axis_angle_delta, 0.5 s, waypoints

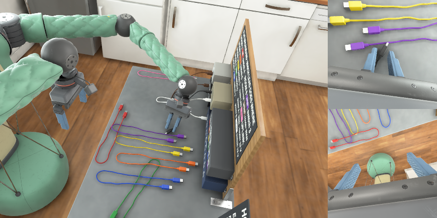R 619 -169 308, 0 0 -100, 0 -100 0, 110. L 904 94 20, -15 -55 -82, -96 27 0, 26. Camera 968 -636 902, -10 68 -72, 97 23 8

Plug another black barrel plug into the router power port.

right position: -0.1 0.0 -0.1; rotation: -0.29 -0.91 -0.29 0.1
left position: -0.2 -0.2 -0.2; gripper: 0.0
